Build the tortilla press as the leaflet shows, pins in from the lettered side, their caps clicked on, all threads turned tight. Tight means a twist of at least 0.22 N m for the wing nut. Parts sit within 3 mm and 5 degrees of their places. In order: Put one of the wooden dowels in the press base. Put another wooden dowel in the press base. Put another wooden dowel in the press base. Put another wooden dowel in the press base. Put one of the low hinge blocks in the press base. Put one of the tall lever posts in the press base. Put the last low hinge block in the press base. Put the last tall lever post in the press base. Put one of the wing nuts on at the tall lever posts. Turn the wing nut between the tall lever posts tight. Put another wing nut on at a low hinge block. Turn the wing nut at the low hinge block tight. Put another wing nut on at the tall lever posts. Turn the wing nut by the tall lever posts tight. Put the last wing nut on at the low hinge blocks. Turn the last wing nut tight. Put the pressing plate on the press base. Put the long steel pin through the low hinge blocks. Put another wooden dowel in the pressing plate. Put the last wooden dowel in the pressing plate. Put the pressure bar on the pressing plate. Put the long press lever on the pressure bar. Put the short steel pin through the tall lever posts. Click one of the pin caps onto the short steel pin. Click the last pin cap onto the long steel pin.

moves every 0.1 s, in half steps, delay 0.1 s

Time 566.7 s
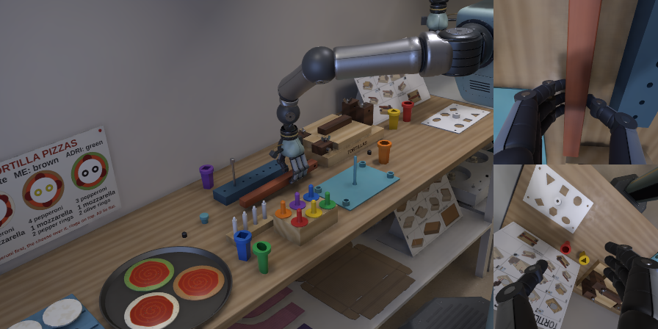C528 R672653753500600500486500401090t500446645i523553646m500553646r477553647e743568735 L524717647501600499434501575024t500521644i523480646m500480647r477480646e543603587

L525408541
L537426559e506464545
L547446577e510474564
L553462586e515484578
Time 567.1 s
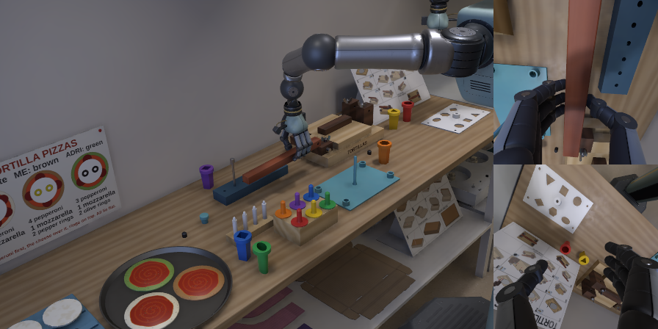C528 R672653753500600500486500401090t500446645i523553646m500553646r477553647e743567735 L532698660501600499434501575024t500521644i523480646m500480647r477480646e544595594

L554474587e519494583
L555478590e524498586
L555486586e530502591
L556488589e538500593
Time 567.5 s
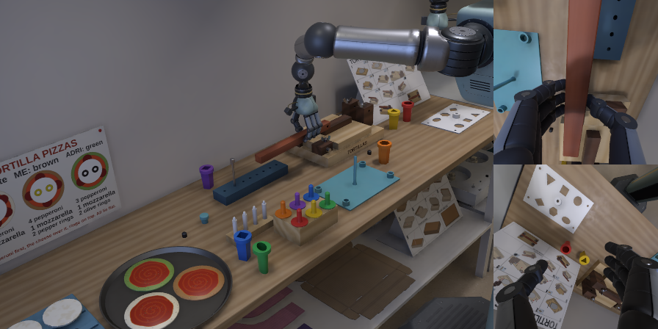C528 R672653753500600500486500401090t500446645i523553646m500553646r477553647e743567735 L542694677501600499434502575024t500521644i523480646m500480647r477480646e549594611

L556490589
L556492589
L556494589
L554498587
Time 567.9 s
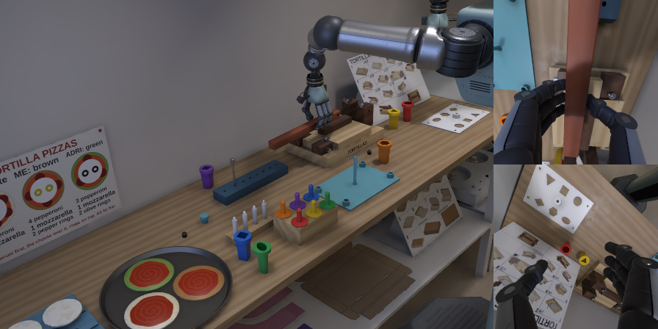C528 R672653753500600500486500401090t500446645i523553646m500553646r477553647e743568735 L554693697501600499434502575024t500521644i523480646m500480647r477480646e559595630

L553502586501498503500
L548508579
L534514550
L518518524
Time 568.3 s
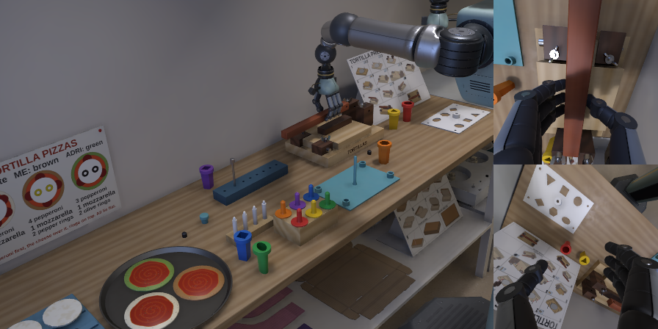C528 R672653753500600500486500401090t500446645i523553646m500553646r477553647e743568735 L566695716501600498433502575024t500521644i523480646m500480647r477480646e574599647

L504514505
L499508497
hold
hold
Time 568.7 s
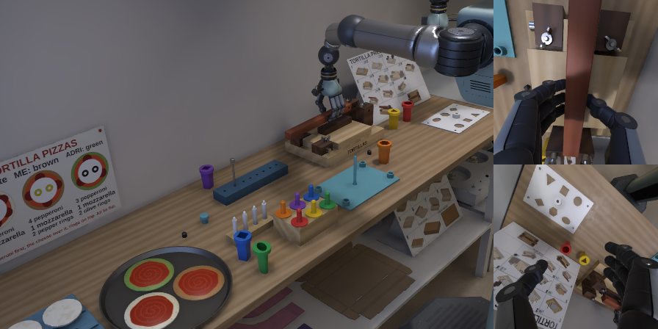C528 R672653753500600500486500401090t500446645i523553646m500553646r477553647e743568735 L566698717501600499433501575024t500521644i523480646m500480647r477480646e576601648

hold
hold
L501498496
L501500496t500475489m500516494
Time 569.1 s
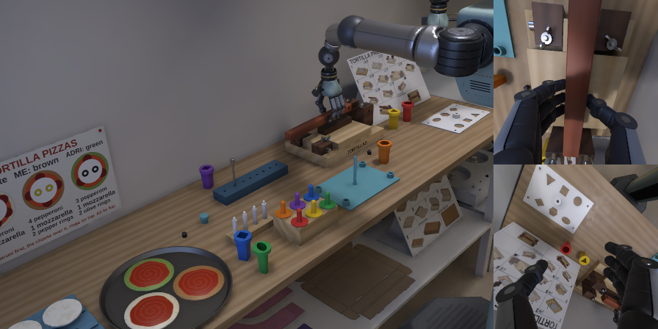C528 R672653753500600500486500401090t500446645i523553646m500553646r477553647e743568735 L566698717500600499433501575024t500521644i523480646m500480647r477480646e576601648

L504504498
L507508500498500499500
L507510500
L507510500
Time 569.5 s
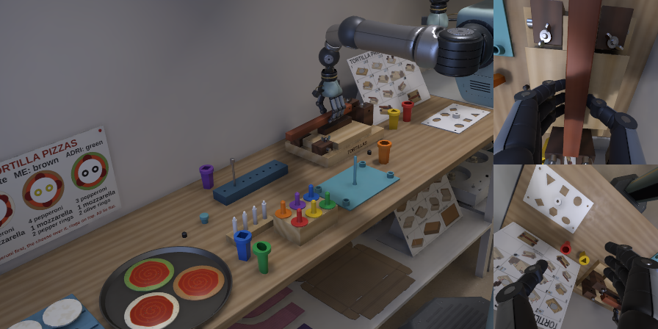C528 R672653753500600500486500401090t500446645i523553646m500553646r477553647e743568735 L567700718501600498433502575024t500521644i523480646m500480646r477480646e578603650

L507508500
L506506499
L502504497
L502502497498500499500
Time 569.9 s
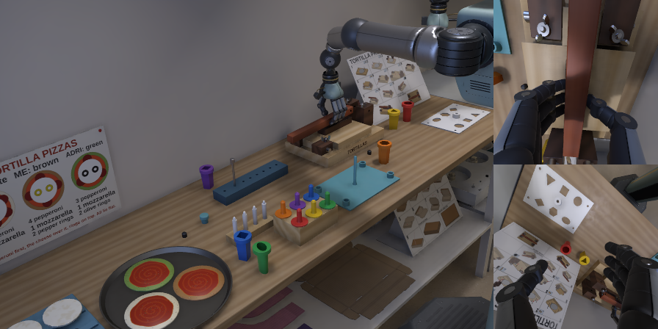C528 R672653753500600500486500401090t500446645i523553646m500553646r477553647e743568735 L568702719501600498433502575024t500521644i523480646m500480646r477480646e579604651

hold
hold
hold
hold
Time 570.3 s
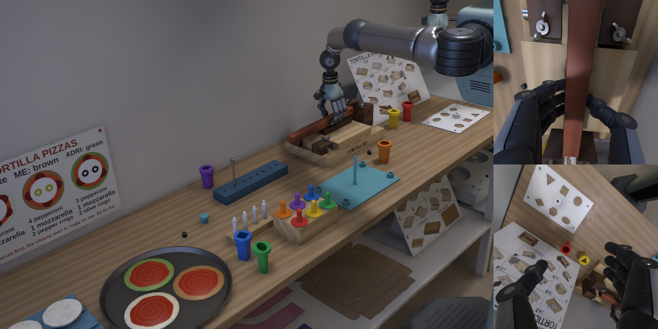C528 R672653753500600500486500401090t500446645i523553646m500553646r477553647e743568735 L568702719502600497433503575024t500521644i523480646m500480646r477480646e580605652

hold
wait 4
L501498491
hold
hold
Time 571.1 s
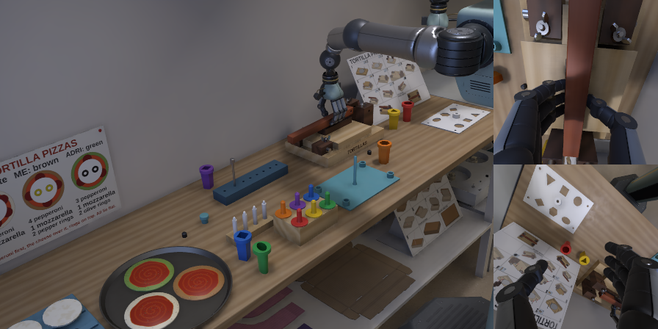C528 R672653753500600500486500401090t500446645i523553646m500553646r477553647e743568735 L568702719502600497433503575024t500521644i523480646m500480646r477480646e580605651

L502496494
hold
hold
L502496497499500502500
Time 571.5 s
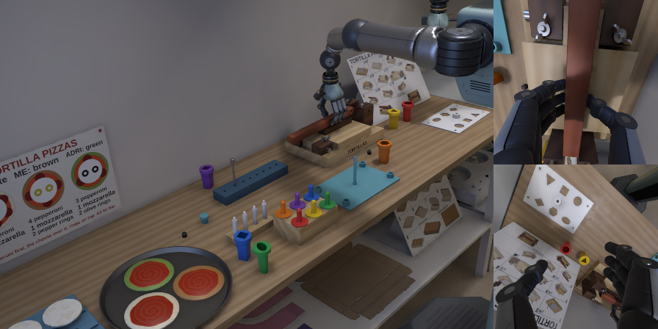C528 R672653753500600500486500401090t500446645i523553646m500553646r477553647e743568735 L569702719502600497433503575024t500521644i523480646m500480646r477480646e579605651

L504496498501500503500
L506496499
L504496501
L507498500
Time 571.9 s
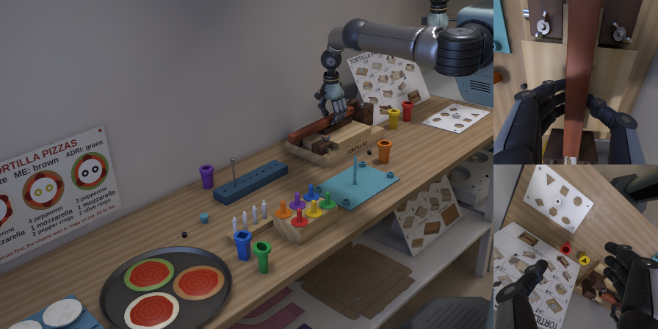C528 R672653753500600500486500401090t500446645i523553646m500553646r477553647e743568735 L569702720501600498433502575024t500521644i523480646m500480646r477480646e580605652

L506498499
L506496499
L507496500
L507498500
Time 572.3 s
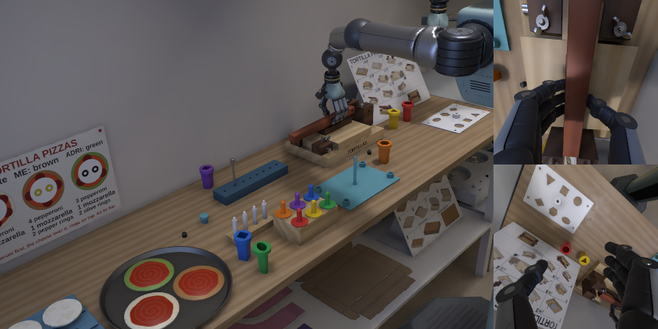C528 R672653753500600500486500401090t500446645i523553646m500553646r477553647e743568735 L570702721501600498433502575024t500521644i523480646m500480646r477480646e582605653

L506498499499500502500
hold
hold
hold
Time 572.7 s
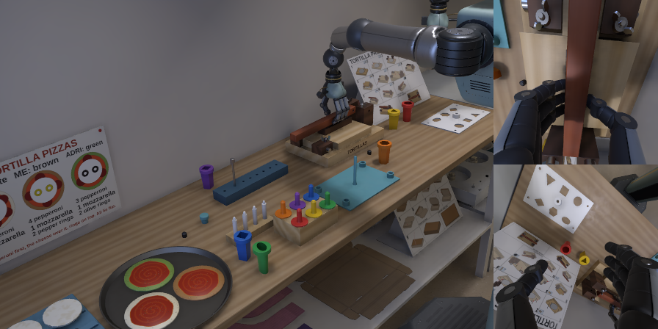C528 R672653753500600500486500401090t500446645i523553646m500553646r477553647e743568735 L571702722500600497433502575024t500521644i523480646m500480646r477480646e583605654

L511496502
L519496511
L528498519t500476490i500515495
L535498524
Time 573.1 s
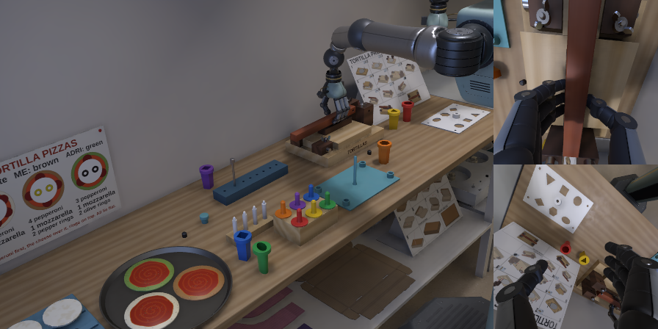C528 R671653753500600500486500401090t500446645i523553646m500553646r477553647e742568735 L571702722500600496433502574024t500521644i523480646m500480646r477480646e587606656

L541498528t500474488i500514495m500514495r500514495
L538498526
L533498522
L528498516
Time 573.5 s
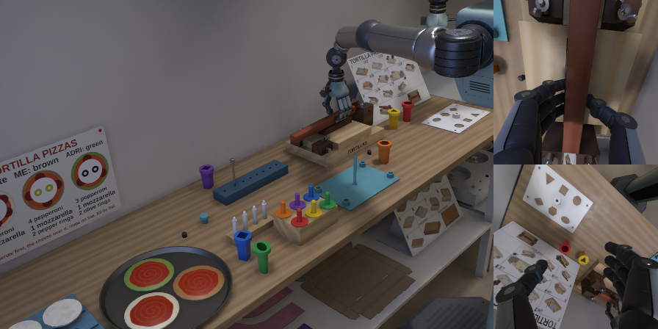C528 R671653753500600500486500401090t500446645i523553646m500553646r477553647e743568735 L575702725500600496433503574024t500521644i523480646m500480646r477479646e594608659

hold
L520498509
hold
hold
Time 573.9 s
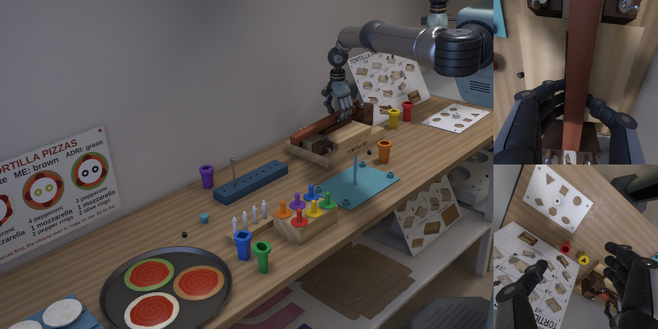C528 R672653752500600500486500401090t500446645i523553646m500553646r477553647e743568735 L575703726499600496433502574024t500521644i523480646m500479647r477479646e595609660

hold
hold
hold
L518498505
L513496502
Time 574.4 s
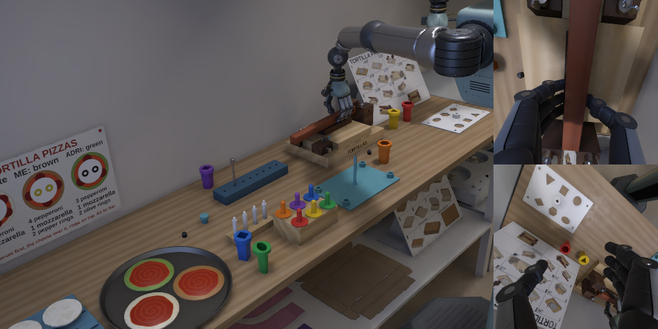C528 R672653753500600500486500401090t500446645i523553646m500553646r477553647e743568735 L575703726499600496433502574024t500521644i523480646m500479647r477479646e595609659

L508496498
L505496496
L503494492
L500494490
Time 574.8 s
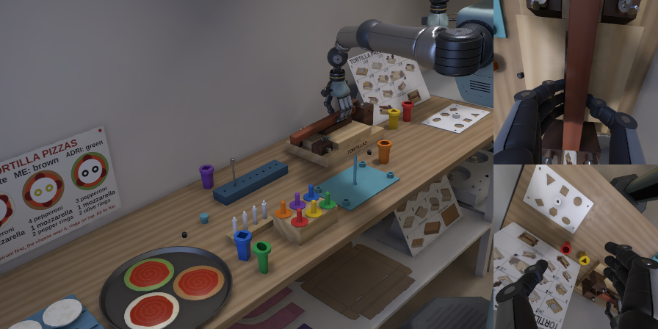C528 R672653753500600500486500401090t500446645i523553646m500553646r477553647e743568735 L575702725500600497433503574024t500521644i523479646m500479647r477479646e591607658

L496494488
L495498487
L495498489
hold
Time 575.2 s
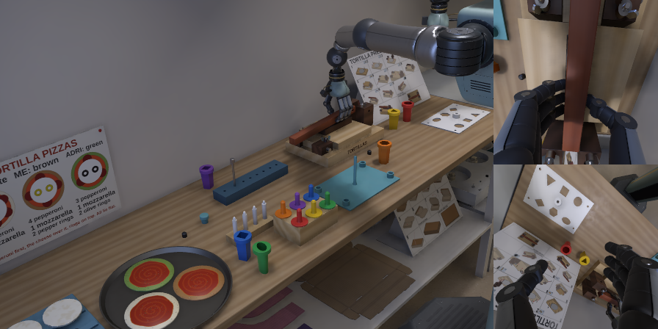C528 R672653753500600500486500401090t500446645i523553646m500553646r477553647e743568735 L574702724500600497433502575024t500521644i523480646m500479646r477479646e588606657

hold
hold
hold
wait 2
L502500494497500505500
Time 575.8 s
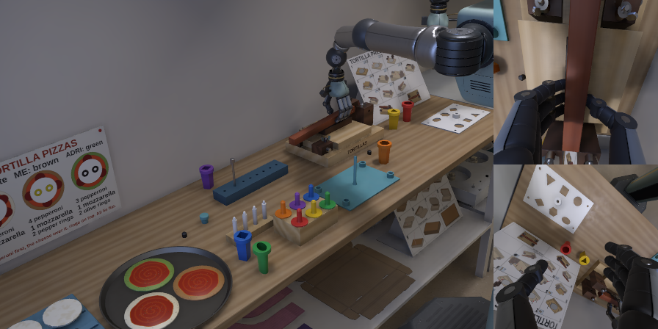C528 R672653753500600500486500401090t500446645i523553646m500553646r477553647e743568735 L574702724500600497433502574024t500521644i523480646m500479646r477479646e588606656

L503500495493498507500
L508498496493498507500
L506494494496498507500e536506515
Le515500506
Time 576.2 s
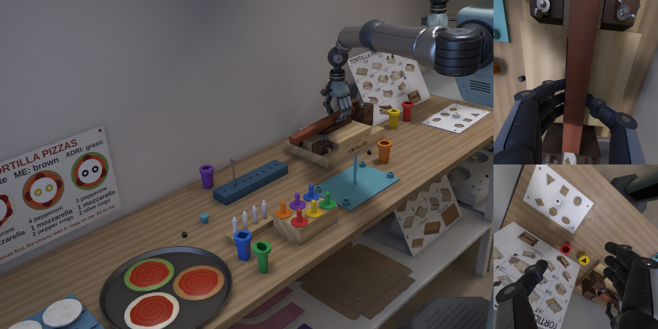C528 R672653753500600500486500401090t500446645i523553646m500553646r477553647e743567735 L575703725496600493432503574024t500521644i523480646m500479646r477479646e596608660

hold
L500498490499500502500e512504503
Le513502506
hold
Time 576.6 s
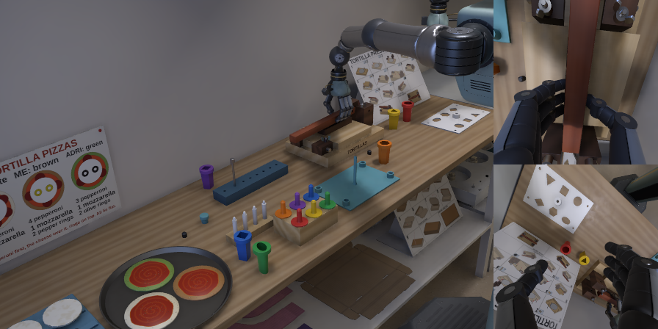C528 R672653753500600500486500401090t500446645i523553646m500553646r477553647e743567735 L574702725495600492432502573024t500521644i523479646m500479646r477479646e597608660

hold
hold
hold
hold
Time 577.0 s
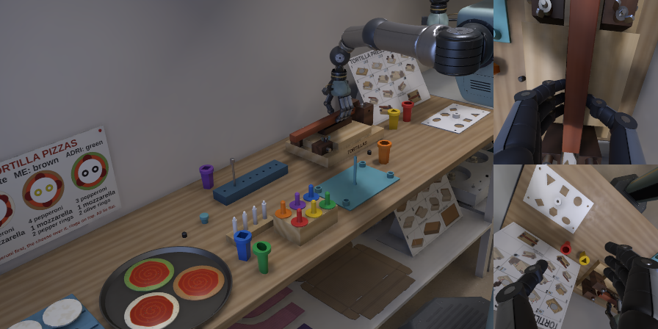C528 R672653753500600500486500401090t500446645i523553646m500553646r477553647e743567735 L575702725495600492432502573024t500521644i523479646m500479646r477479646e597608660

hold
L501498491
L502496489
hold
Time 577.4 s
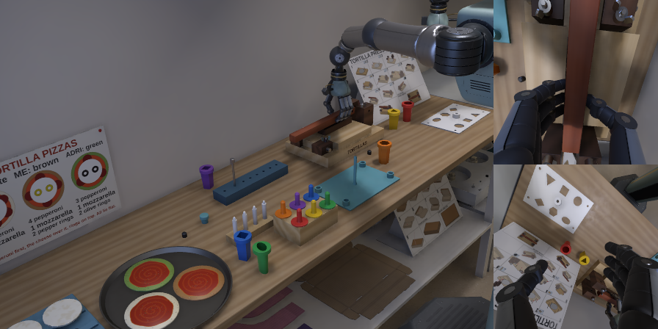C528 R672653753500600500486500401090t500446645i523553646m500553646r477553647e743567735 L575702725495600492432502574024t500521644i523479646m500479646r477479646e596607660

L500496490
hold
hold
L506496494
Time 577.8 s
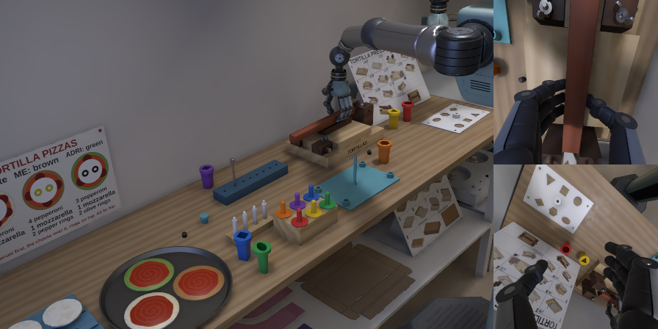C528 R672653753500600500486500401090t500446645i523553646m500553646r477553647e743567735 L574702724495600492432502573024t500521644i523479646m500479646r477479646e596607660

L507496497
L507496497
L507496497
L508498496
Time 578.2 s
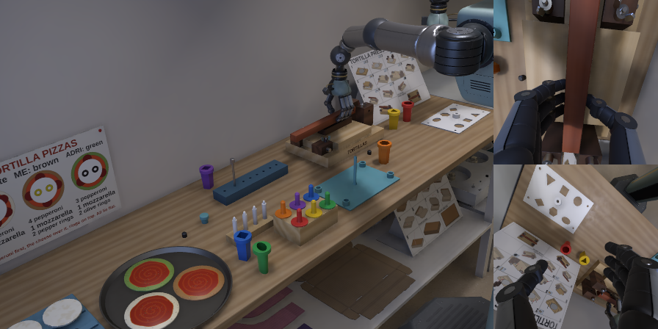C528 R672653753500600500486500401090t500446645i523553646m500553646r477553647e743568735 L576702726495600492432502573024t500521644i523479646m500479646r477479646e598608661

L509498497
L507496497e513498506
L505496496e509496501
L503496492e506500502
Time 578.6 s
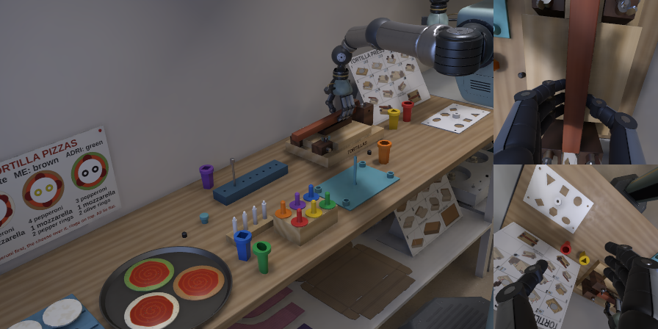C528 R672653753500600500486500401090t500446645i523553646m500553646r477553647e743567735 L577702726495600492432502573024t500521644i523479646m500479646r477479646e600607662

Le509508504
hold
hold
hold
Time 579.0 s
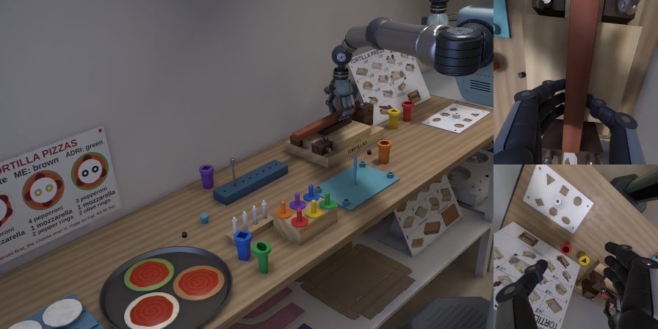C528 R672653753500600500486500401090t500446645i523553646m500553646r477553647e743567735 L577702726495600492432502573024t500521644i523479646m500479646r477479646e600607662

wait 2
L508498498
L517498507e535514509
L522498510e535512512
L520496509
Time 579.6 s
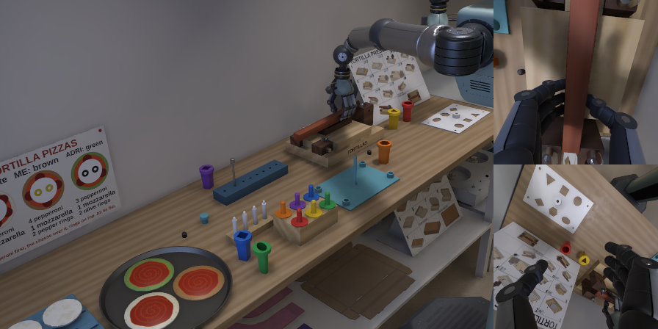C528 R672653753500600500486500401090t500446645i523553646m500553646r477553647e743568735 L579702729495600492432502573024t500521644i523479646m500479646r477479646e604609663

L520496506e521504505
L518496502502500501500e509494501
L512496496e503494502
Le506502499
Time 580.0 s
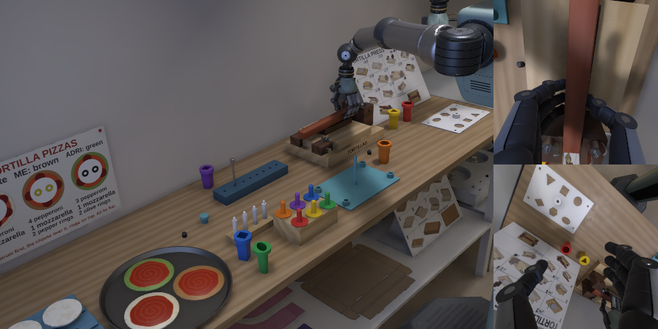C528 R672653753500600500486500401090t500446645i523553646m500553646r477553647e743568735 L583702731494600493432502573024t500521644i523479646m500479646r477480646e606608664

hold
Lr500513496
hold
hold
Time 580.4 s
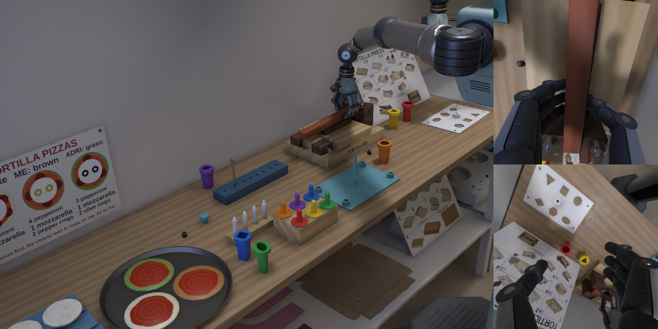C528 R672653753500600500486500401090t500446645i523553646m500553646r477553647e743568735 L583702731495600493432502573024t500521644i523479646m500480646r477480646e606608664

hold
L503498492500502500500
hold
hold
L501496491
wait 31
Li500515494r500512497
hold
hold
hold
